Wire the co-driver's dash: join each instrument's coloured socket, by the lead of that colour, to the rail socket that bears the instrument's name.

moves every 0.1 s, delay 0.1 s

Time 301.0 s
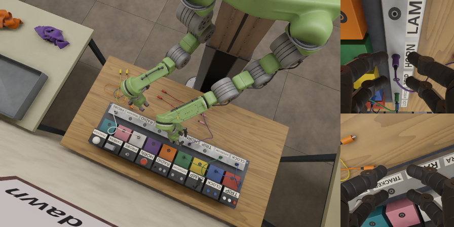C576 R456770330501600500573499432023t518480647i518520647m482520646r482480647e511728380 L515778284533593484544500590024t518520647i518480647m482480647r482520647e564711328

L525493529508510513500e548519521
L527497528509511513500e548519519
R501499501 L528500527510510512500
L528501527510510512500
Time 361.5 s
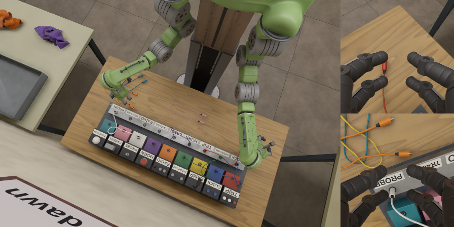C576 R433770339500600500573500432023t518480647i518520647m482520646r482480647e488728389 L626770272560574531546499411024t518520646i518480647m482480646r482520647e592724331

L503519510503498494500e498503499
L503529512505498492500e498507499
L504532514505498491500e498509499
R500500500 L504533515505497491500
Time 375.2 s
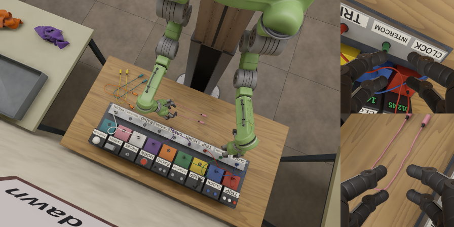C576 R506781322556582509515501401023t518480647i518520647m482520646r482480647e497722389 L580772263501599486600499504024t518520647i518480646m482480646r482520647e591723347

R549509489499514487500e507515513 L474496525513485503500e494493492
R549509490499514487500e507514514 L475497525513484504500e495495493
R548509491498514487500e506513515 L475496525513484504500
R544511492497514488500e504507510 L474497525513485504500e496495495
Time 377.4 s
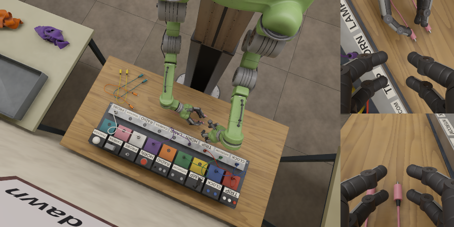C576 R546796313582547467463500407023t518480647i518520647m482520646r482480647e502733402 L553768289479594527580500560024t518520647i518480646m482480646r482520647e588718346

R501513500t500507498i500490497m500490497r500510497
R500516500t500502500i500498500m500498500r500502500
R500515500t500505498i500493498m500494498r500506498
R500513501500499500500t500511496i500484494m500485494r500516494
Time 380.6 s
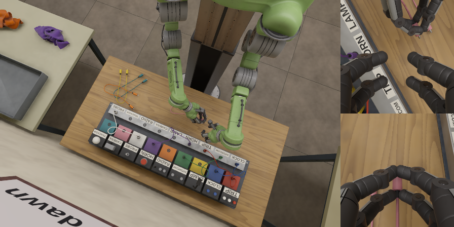C576 R548788312562575475463499407000t518496645i518505645m482509646r482491646e502724403 L553768289479594528580500560024t518520647i518480646m482480646r482520647e588718346

hold
hold
R491493508502497505500e500502502
R482486515504494511500e500503505 Le500500500
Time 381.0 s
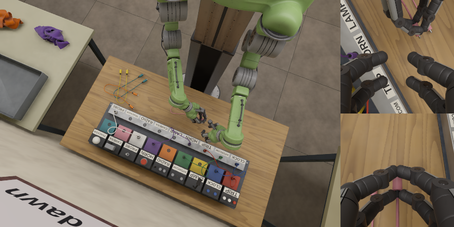C576 R548788312561575476464500407000t518496645i518505645m482509646r482491646e502724403 L553768289479594527580500560024t518520647i518480646m482480646r482520647e588718346

R474480522505492515500
R470477525505491516500
R467475527505490517500
R466475527505490518500
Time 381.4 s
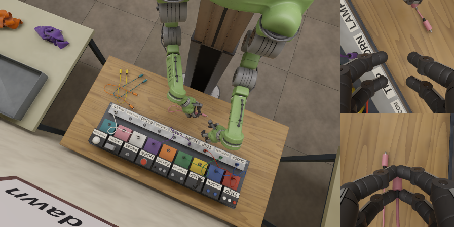C576 R536780321547587487475499403000t518496645i518505645m482509646r482491646e502722406 L553768290479594528580500560024t518520647i518480646m482480646r482520647e588718346

R463476523504490519500
R460478516504490519500
R459482501503490518500
R459487486502491518500
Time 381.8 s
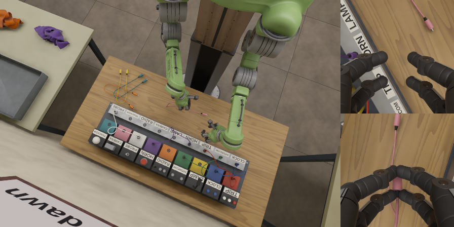C576 R520771330524597497488499401000t518496645i518505645m482509646r482491646e502719409 L553768290479594527580500560024t518520647i518480646m482480646r482520647e588718346

R462493472502491519500
R467498463501491519500
R470501459500490519500
R471503459499490519500
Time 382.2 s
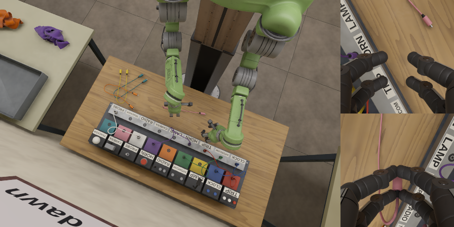C576 R505769318500600500501500400000t518496645i518505645m482509646r482491646e503719396 L553768289479594527580500560024t518520647i518480646m482480646r482520647e588718346

R471506461498490519500
R472510463497490519500
R478519470496490519500
R484526478496491518500
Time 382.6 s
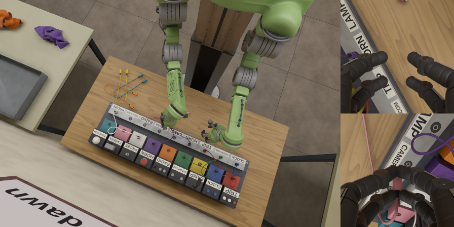C576 R492772302474597497515501401000t518496645i518505645m482509646r482491646e504723381 L553768289479594527580500560024t518520647i518480646m482480646r482520647e588718346

R491530489496491516500
R496528496496492514500
R499523500497495509500
R499516500
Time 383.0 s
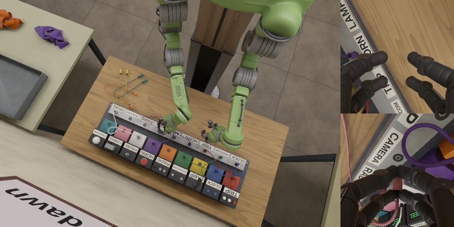C576 R488784297455589489525501403000t518496645i518505645m482509646r482491646e505730380 L553768289479594527580500560024t518520647i518480646m482480646r482520647e588718346

R499508500
hold
hold
hold
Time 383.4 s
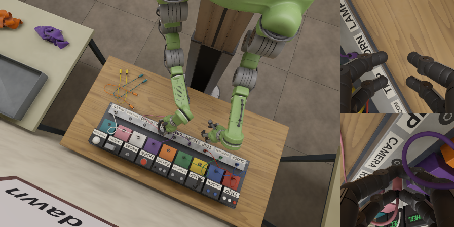C576 R488787297454588488526501403000t518496645i518505645m482509646r482491646e506732380 L553768289479594527580500560024t518520647i518480646m482480646r482520647e588718346

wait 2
R499505501
R499511501
R499512501
R500509500
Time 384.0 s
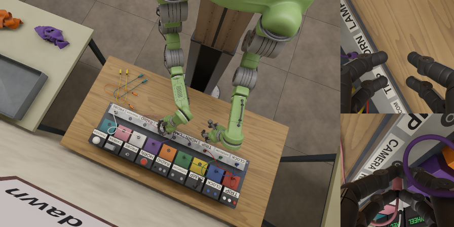C576 R488789297454588488526501403000t518496645i518505645m482509646r482491646e505733381 L553768289479594527580500560024t518520647i518480646m482480646r482520647e588718346

R500508501
R500508501
R500506501
hold
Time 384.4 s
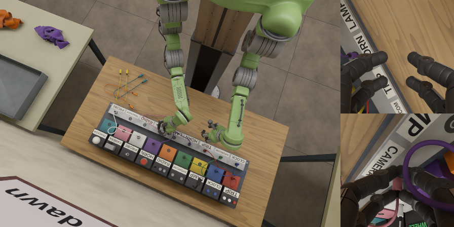C576 R488793296454588488526500403000t518496645i518505645m482509646r482491646e506734380 L553768289479594527580500560024t518520647i518480646m482480646r482520647e588718346

hold
hold
hold
hold
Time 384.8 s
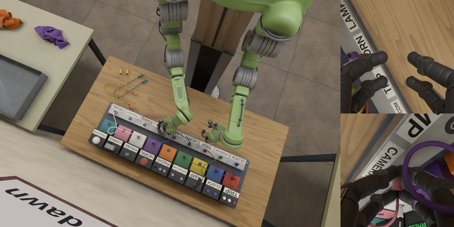C576 R488793296454588488526500403000t518496645i518505645m482509646r482491646e506734380 L553768290479594527580500560024t518520647i518480646m482480646r482520647e588718346

hold
R500505502
R501508502
R501511503
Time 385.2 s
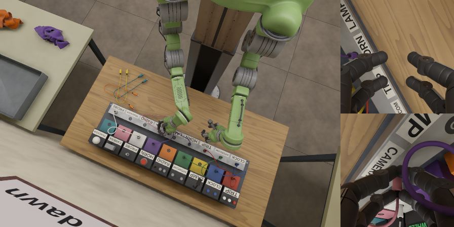C576 R488793296454588488526500403000t518496645i518505645m482509646r482491646e506734380 L553768290479594527580500560024t518520647i518480646m482480646r482520647e588718346

R500513503
R500516502
R499515501
R500514502m500462474
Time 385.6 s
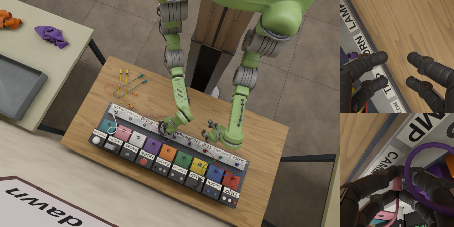C576 R488795297453587487526500403000t518496645i518505645m482509646r482491646e506734380 L553768290479594527580500560024t518520647i518480646m482480646r482520647e588718346

hold
R500509502
R499504502
R499501502
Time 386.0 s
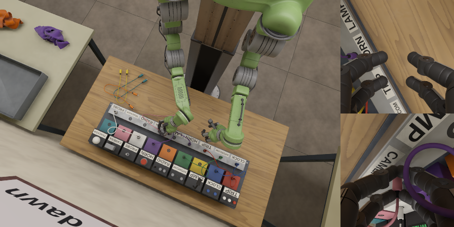C576 R488795297453587487526500403000t518496645i518505645m482509646r482491646e506734380 L553768290479594527580500560024t518520647i518480646m482480646r482520647e588718346

R500499502
hold
hold
Rt500524485i500466476
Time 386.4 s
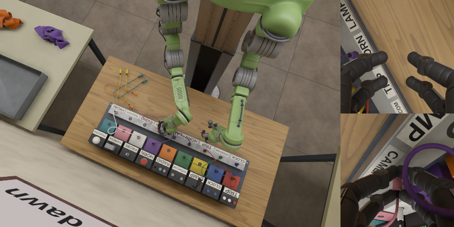C576 R488795297454588488526501403000t518496645i518505645m482509647r482491646e506734381 L553768289479594528580500560024t518520647i518480646m482480646r482520647e588718346

Rt500517490i500475484m500470482r500529482
Rt500503497i500493495m500489494r500511494
Rt500492501i500507501m500503500r500497500
Rt500492501i500508501m500505500r500495500
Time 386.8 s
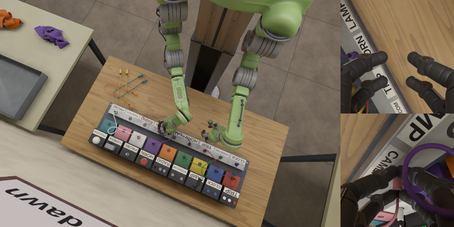C576 R488794297454588488526500403000t518494645i518506645m482509646r482491646e506734381 L553768289479594527580500560024t518520647i518480646m482480646r482520647e588718346

Ri500507502m500505500r500494500
R501498501t500496501i500505501m500504500r500496501
R506491502t500493501i500508501m500507500r500493501
R512483504t500493500r500494500
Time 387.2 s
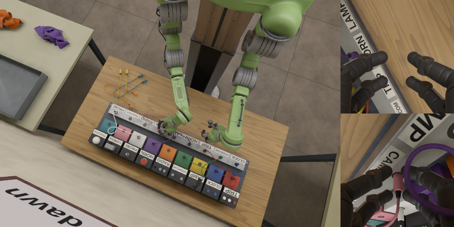C576 R488794297454588488526501403011t518486647i518513646m482515646r482485647e506734381 L553768289479594527580500560024t518520647i518480646m482480646r482520647e588718346

R516478505
R516478505500500499500
R515476505501501494500r500499500
R513475504503502488500
